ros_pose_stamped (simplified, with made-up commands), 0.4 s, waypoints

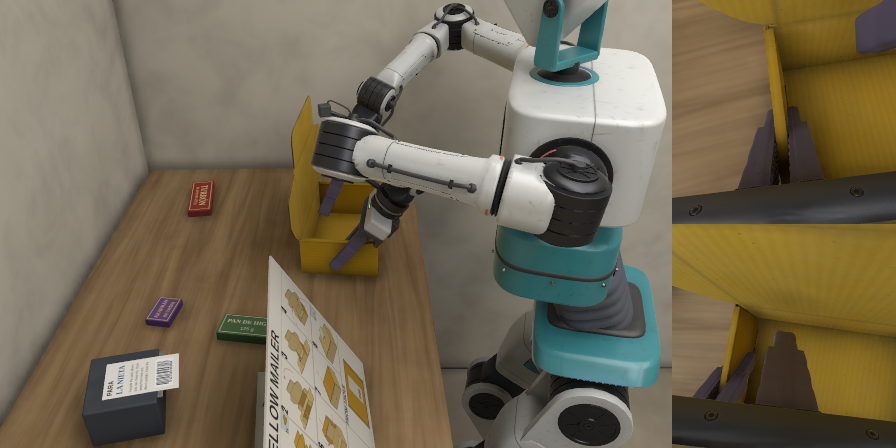R 494 -82 115, 35 28 -90, 20 -96 -22, 0. L 450 -17 32, 57 9 -82, 17 -99 1, 9. Base. Camera 110 992 804, 27 -80 -54, -95 -30 -3
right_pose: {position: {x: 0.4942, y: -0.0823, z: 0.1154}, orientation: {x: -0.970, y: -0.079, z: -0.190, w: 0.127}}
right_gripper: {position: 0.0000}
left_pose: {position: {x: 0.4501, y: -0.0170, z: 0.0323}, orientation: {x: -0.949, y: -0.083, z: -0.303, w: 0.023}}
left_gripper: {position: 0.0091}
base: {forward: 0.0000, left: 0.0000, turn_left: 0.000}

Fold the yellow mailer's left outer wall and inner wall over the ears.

right_pose: {position: {x: 0.4763, y: -0.0248, z: 0.1068}, orientation: {x: -0.964, y: -0.096, z: -0.049, w: 0.244}}
right_gripper: {position: 0.0002}
left_pose: {position: {x: 0.4494, y: -0.0160, z: 0.0273}, orientation: {x: -0.950, y: -0.080, z: -0.301, w: 0.022}}
left_gripper: {position: 0.0065}
base: {forward: -0.0002, left: 0.0000, turn_left: 0.000}
